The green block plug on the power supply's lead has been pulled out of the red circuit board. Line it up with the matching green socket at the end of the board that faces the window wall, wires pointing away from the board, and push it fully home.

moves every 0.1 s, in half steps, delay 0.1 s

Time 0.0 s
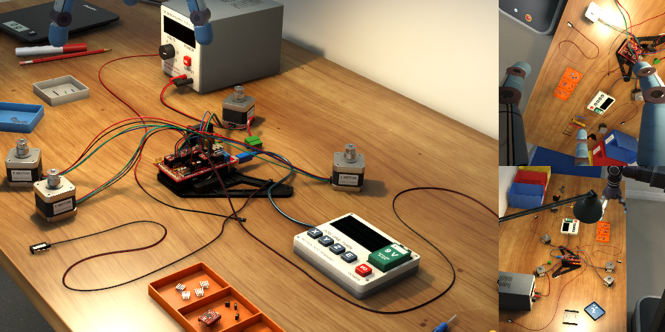C529 R471572454500600500579500561142t500418647i571541647m429541647e449511443

hold
R500504500
R500512500e500512500
R500526500e500526500
R500542500e500540500
R500556500e500550500
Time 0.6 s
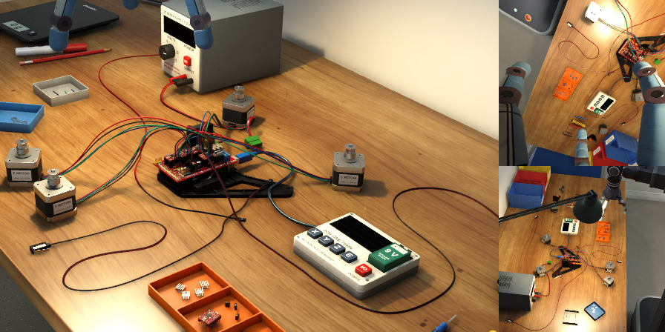C529 R471574454500600500579500561142t500418647i571541647m429541647e449512443

R500570500e500556500
R500570500e500556500
R500570500e500556500
R500568500e500556500
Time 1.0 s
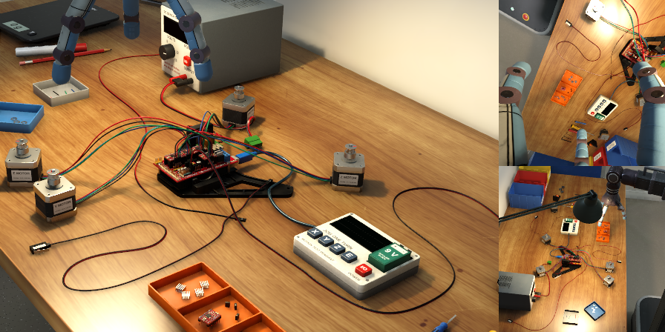C529 R471583454500600500579500561142t500418647i571541647m429541647e449522443

R500570500e500556500
R500568500e500556500
R500570500e500556500
R500568500e500556500
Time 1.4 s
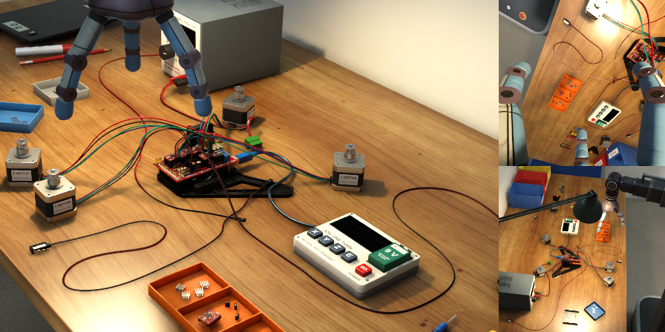C529 R471595454500600500579500561142t500418647i571541647m429541647e449534443

R500570500e500556500
R500570500e500556500
R500568500e500556500
R500560500e500556500
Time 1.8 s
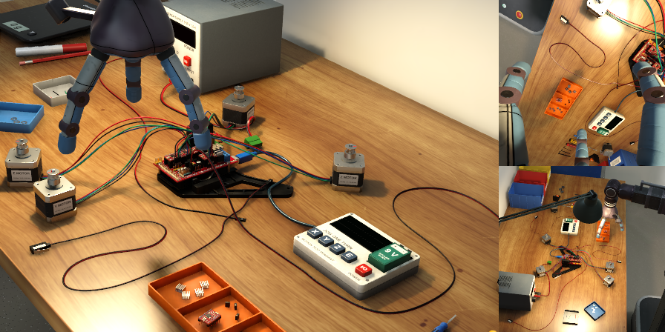C529 R471603454500600500579500561142t500418647i571541647m429541647e449542443

R500548498e500548500
R500530498e500530500
hold
hold
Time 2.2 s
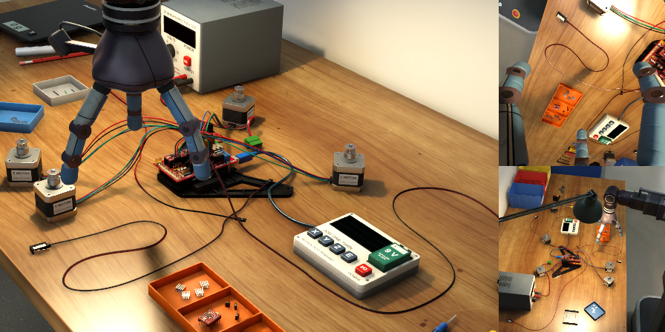C529 R471612454500600500579500561142t500418647i571541647m429541647e449550443

hold
Rt500501499i498499499m502499499
Rt500503500i487492504m513492504
Rt500504501i480488506m520488506
Rt500506501i480488505m520488505
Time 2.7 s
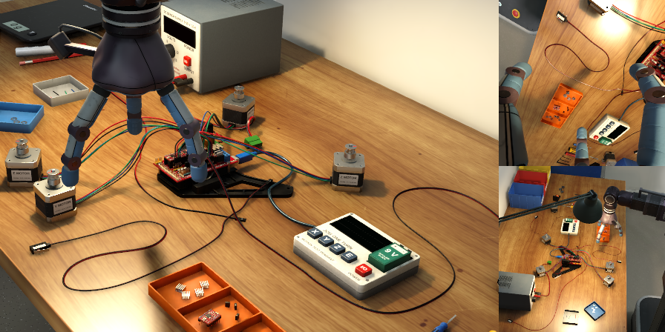C529 R471612454500600500579500561136t500420646i564537648m436537648e449551443

Rt500506501i479488503m521488503
Ri481489501m519489501
Rt500506500i485491499m515491499
Rt500507500i489494498m511494498
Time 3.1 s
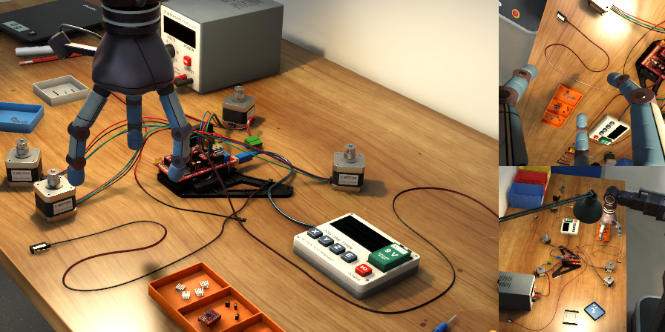C529 R471612454500600500579500561093t500427648i540523653m460523653e449551443

Rt500509499i492496497m508496497
Rt500511499i493496497m507496497
Ri494496497m506496497
Ri495497497m505497497
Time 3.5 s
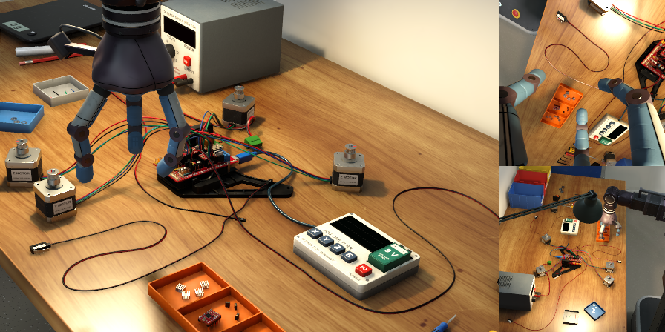C529 R471612454500600500579500561069t500439647i529517649m471517649e449551443

hold
R503500506500502500500
R522500535498508502500
R545500568497514505500
R564500593495520507500
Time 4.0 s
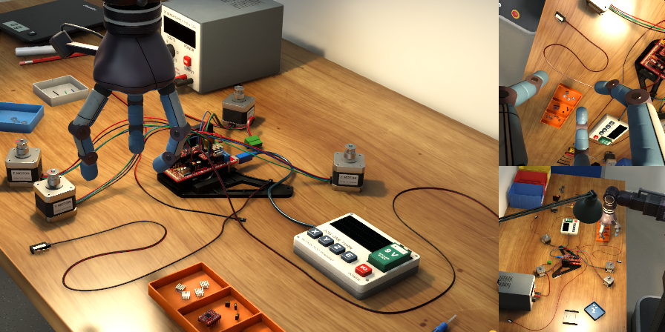C529 R472612455500600500580500560061t500442647i525514647m475514647e450551445

R569500600495522507500
R567500601495524509500
R567498601497524509500
R569498600497524509500
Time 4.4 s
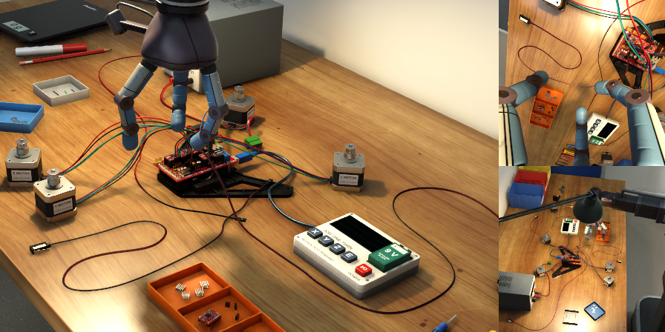C529 R483612472496600497587505550061t500442647i525514647m475514647e464551461

R569498600497522507500
R569498600497522507500
R569498600497522509500
R569498602497524509500
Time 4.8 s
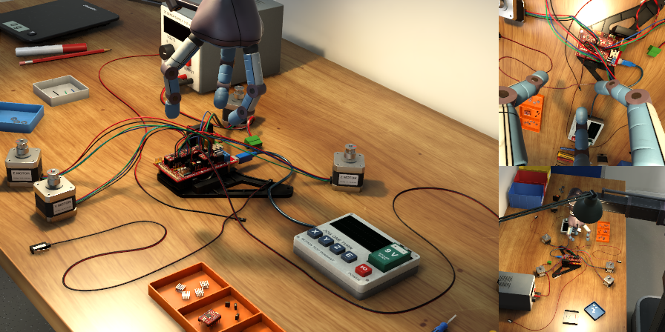C529 R495612489490599496592511537061t500442647i525514647m475514647e480550479

R569498600497524509500
R569498600499524508500
R567498601499522508500
R569498600499522508500
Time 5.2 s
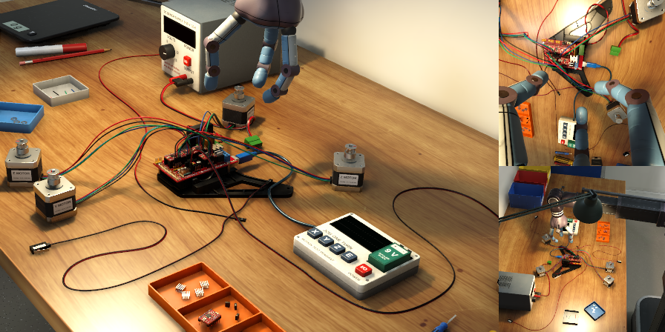C529 R506611507485599496596516523061t500442647i525514647m475514647e495550496

R564498595499522508500
R547498565
R524498533500508502500
hold
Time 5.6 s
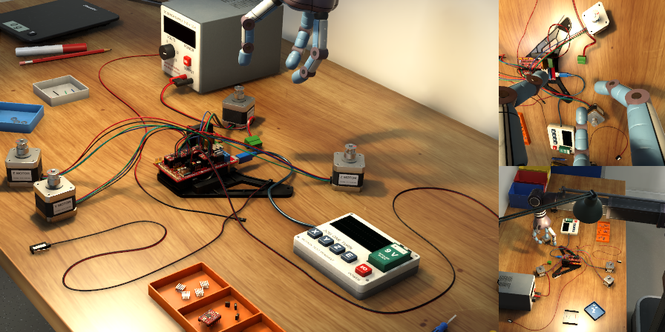C529 R517611523479598497597521511061t500442647i525514647m475514647e509551510

hold
hold
R502500498500486500500
R504498497500472500500
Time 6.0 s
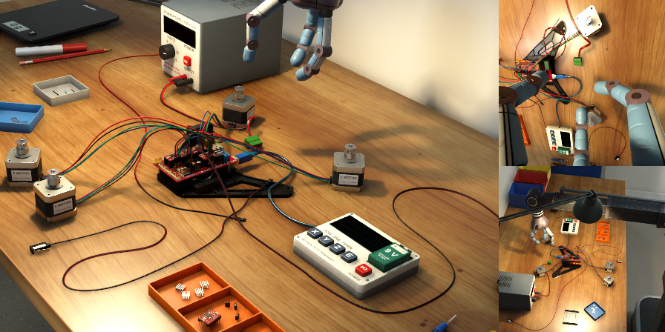C529 R518611525479598498597521510061t500442647i525514647m475514647e510551511

R506498497500462500500
R508500497500462500500
R505500495500474500500
hold
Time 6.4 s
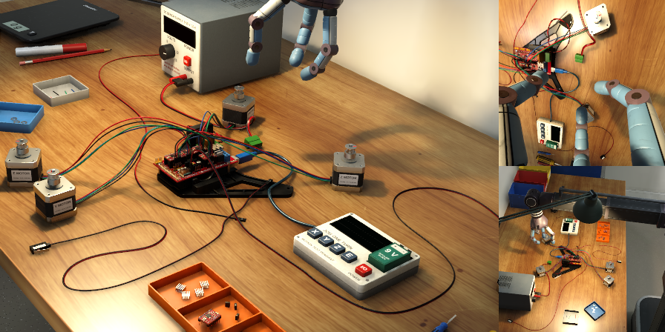C529 R519611524480598494594521528061t500442647i525514647m475514647e511551513

hold
hold
R500500500
R500508500e500508500
R500522500e500522500
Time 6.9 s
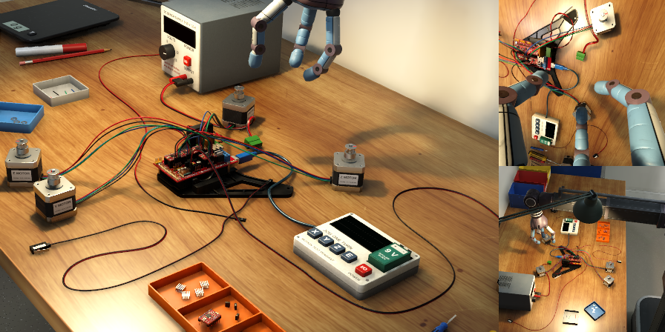C529 R519611524480598493592521533061t500442647i525514647m475514647e511551513

R500540500e500538500
R500556500e498550498
R500570500e495556497
R500570500e496556499
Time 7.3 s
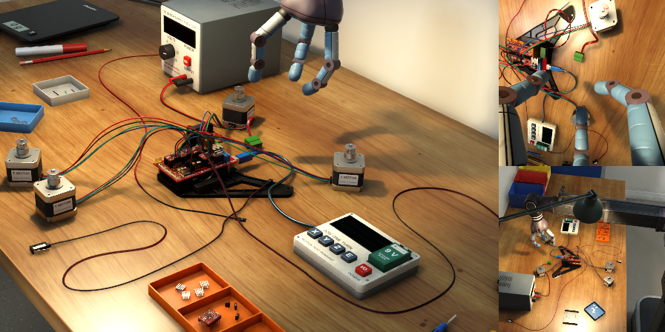C529 R519618524481598493592521533061t500442647i525514647m475514647e511556513

R500568500e498556498
R500568500e500556500
R500566500e500556500
R500564500e500556500
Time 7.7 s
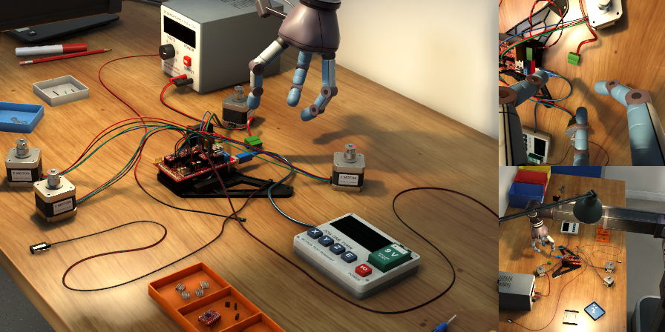C529 R519628524481598493592520533061t500442647i525514647m475514647e510566513

R500558500e504556501
R500542500e504544501
hold
hold
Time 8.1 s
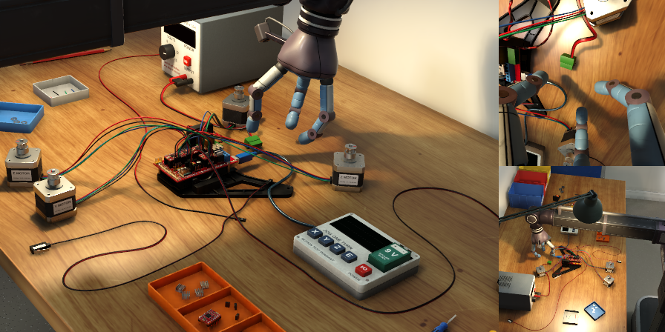C529 R519637524481598493592521533061t500442647i525514647m475514647e511576513

hold
hold
hold
R496500499500484500500
R493500497502468500500
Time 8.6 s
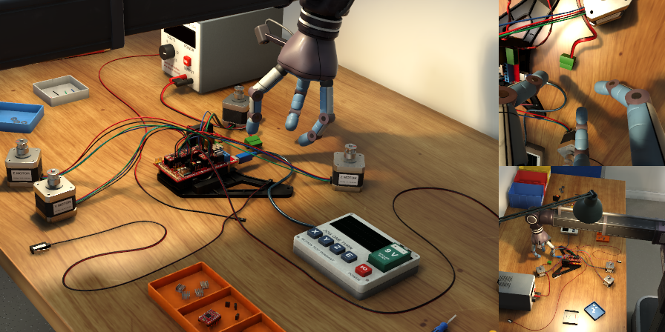C529 R519637524480598493592521533061t500442647i525514647m475514647e511577513

R489500496502458500500
R491500493502456500500
R491500493500456498500
R491500493500456498500
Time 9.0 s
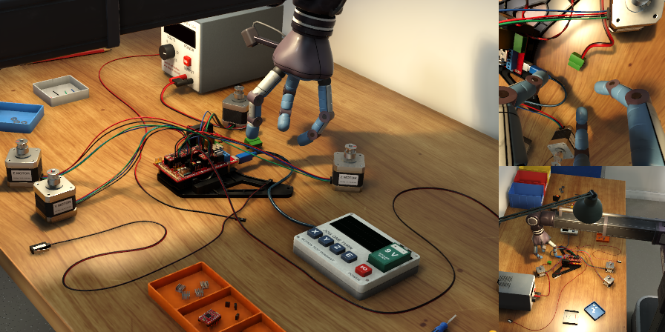C529 R518637523483598490582520554061t500442647i525514647m475514647e509577514

R491500493500456498500
R491500495502454500500
R491500495502454500500
R491500495502456500500
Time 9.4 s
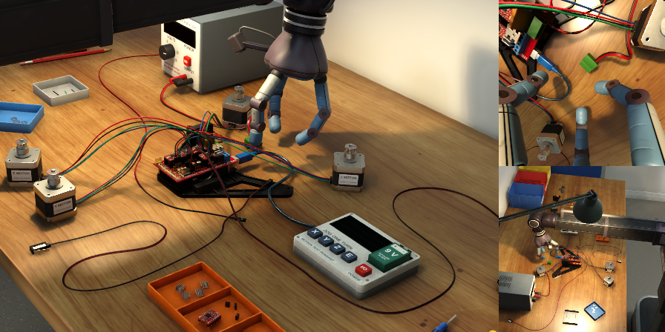C529 R516637522487598486564519574061t500442647i525514647m475514647e505577515

R491500495500456500500
R491500495500456498500
R491500495500456498500
R493500495502456500500
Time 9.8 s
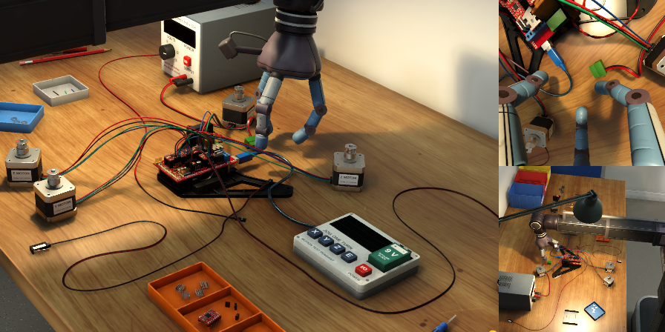C529 R515637521492598483539519590061t500442647i525514647m475514647e500577515

R493500495502456500500
R493500495502456500500
R491500495500456500500
R491500495500456500500
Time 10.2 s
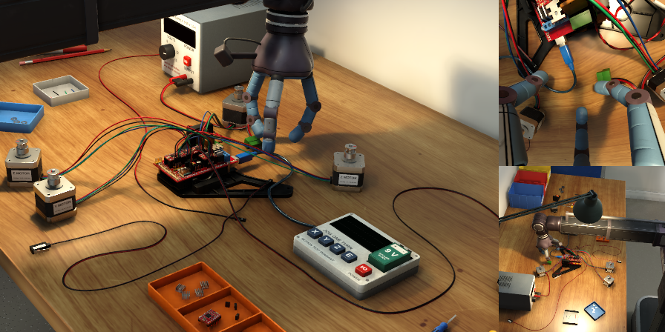C529 R514637520496598483517518597061t500442647i525514647m475514647e497577515

R493500497502456500500
R493502497502456500500
R491500497502456500500
R491500497502456500500
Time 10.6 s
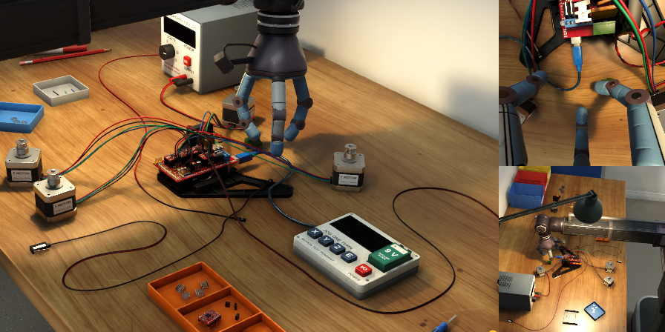C529 R513637519501599483491517598061t500442647i525514647m475514647e493577514

R491500497502456500500
R493500497500456500500
R493500497500456500500
R493500497500458500500
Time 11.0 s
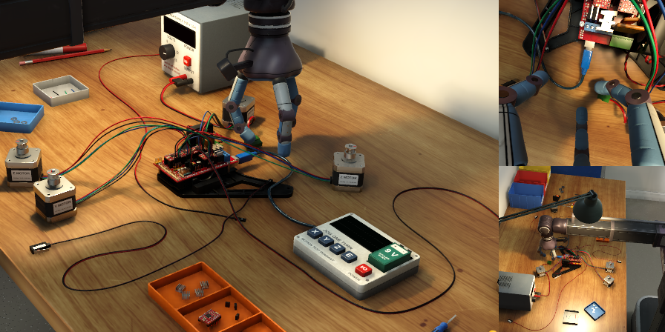C529 R512637519505599485465516592061t500442647i525514647m475514647e489577512

R493500497502470500500
hold
hold
hold
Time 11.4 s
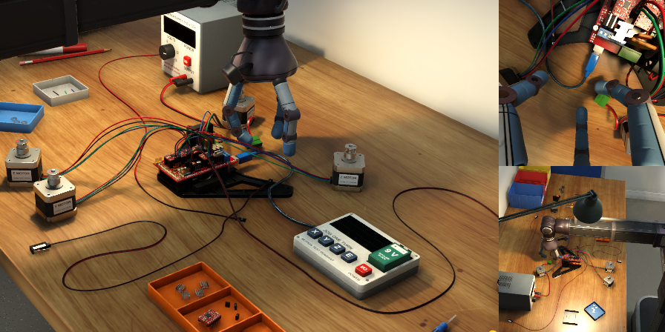C529 R511638519508599486451516586061t500442647i525514647m475514647e487577511

hold
Ri490495500m510495500
hold
hold
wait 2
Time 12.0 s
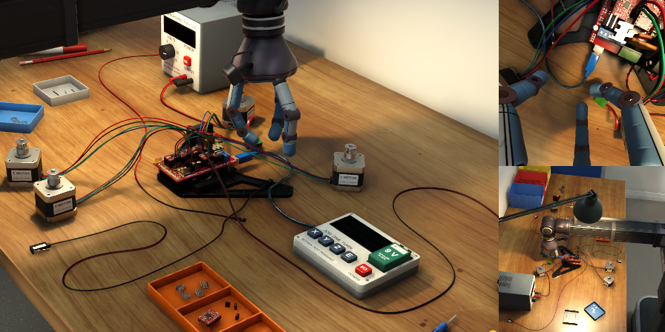C529 R511638519508599487451516586048t500442647i516510647m484510647e487577511

hold
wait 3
R496500511499500506500
R491500520500500512500
R488500528501502518500
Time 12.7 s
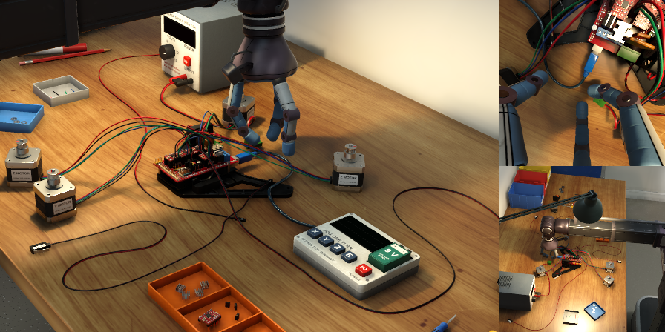C529 R510638520505599486450514586046t500442647i515509647m485509647e488577512

R486500529503502518500
R486500529503502518500
R486500529503502518500
R486498529501502518500
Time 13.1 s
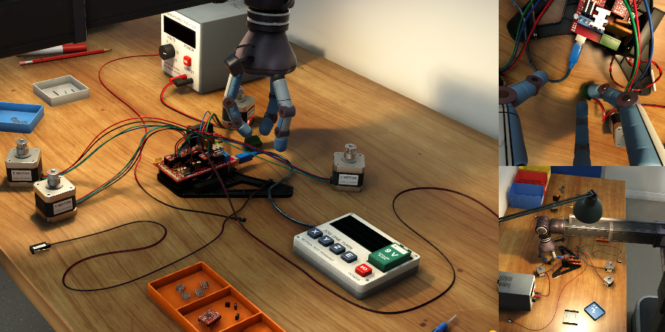C529 R507638525494599488450508586046t500442647i515509647m485509647e492577517

R486496529501500518500
hold
R495498509501500506500
hold
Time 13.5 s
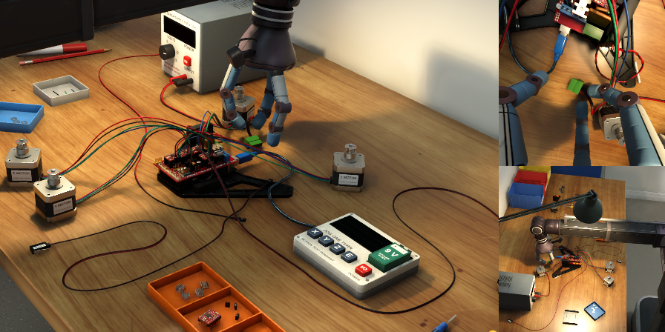C529 R505637529487598488450504586046t500442647i515509647m485509647e494577520

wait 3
R500500500
R500504500
R500506500
R500508500
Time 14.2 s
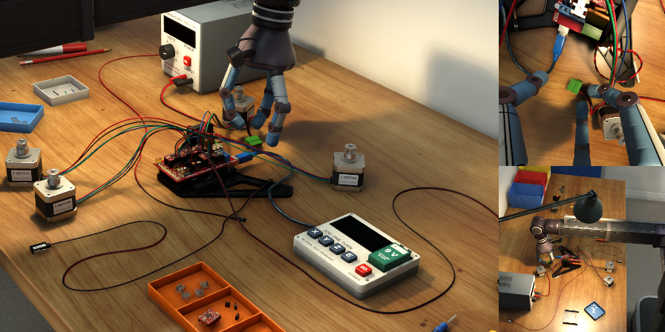C529 R505638529486598488450504587046t500442647i515509647m485509647e495577520

R500510500
R500510500
R500510500
R500510500
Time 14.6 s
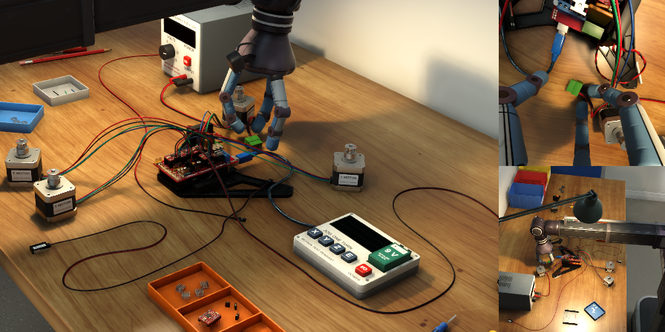C529 R505639529486598488450504587046t500442647i515509647m485509647e495579520

R500508500
R500508500
hold
hold
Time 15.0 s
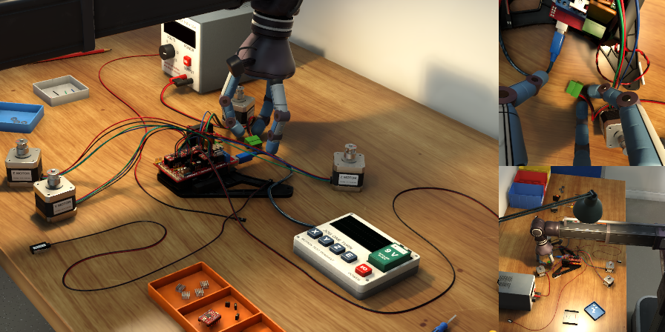C529 R505641529486598488450504587046t500442647i515509647m485509647e495580520

hold
Ri495497500m505497500
Ri492495500m508495500
hold
hold
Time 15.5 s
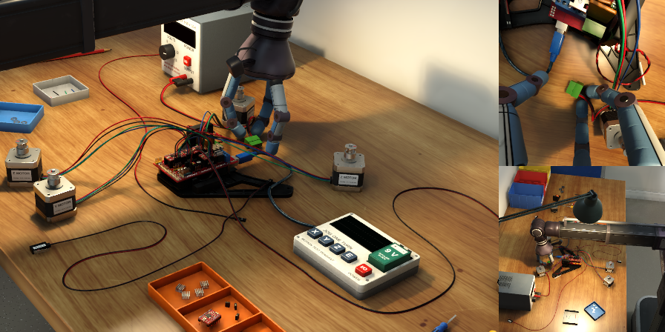C529 R505641529486598488450504587041t500442647i512507647m488507647e495580520

hold
hold
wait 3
R500496500
R500484500e500484498
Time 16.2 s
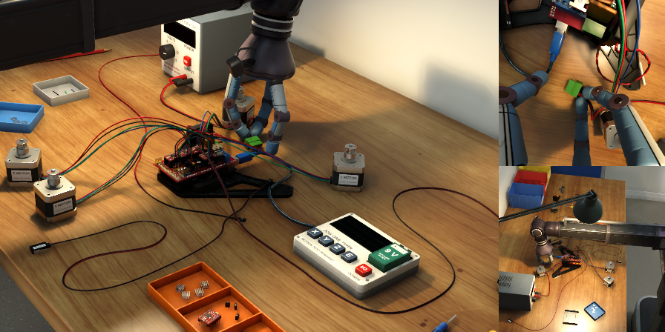C529 R505641529486598488450504587036t500442647i509504647m491505647e495580520

R500470500e500472498
R500464500e500466498
R500474498e500474498
hold
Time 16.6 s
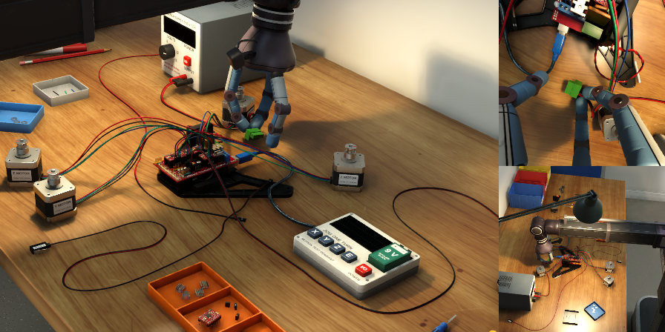C529 R505637529486598488450504587036t500442647i509504647m491505647e495577520

hold
R500500500
hold
hold
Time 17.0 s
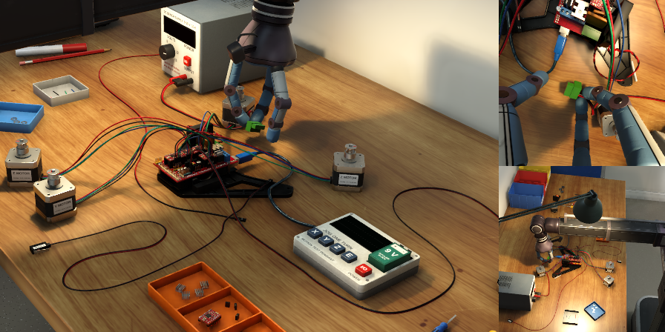C529 R505636529486598488450504587036t500442647i509504647m491505647e495575520

R500496500
R500488500e500488500
R500478500e500478500
R500474500e500476500
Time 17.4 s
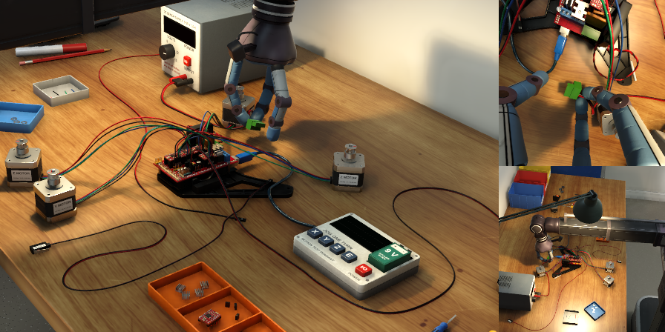C529 R505635529486598488450504587036t500442647i509504647m491505647e495575520

hold
hold
hold
hold
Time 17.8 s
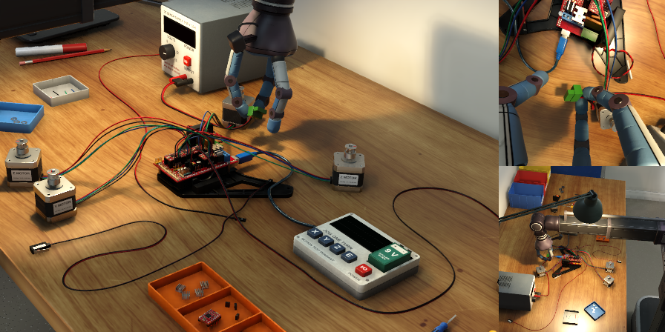C529 R505632529486598488450504587036t500442647i508504647m491505647e495571520

R499500494495510493500
R498500490490522487500
R498498486485530482500
R498496486485534482500
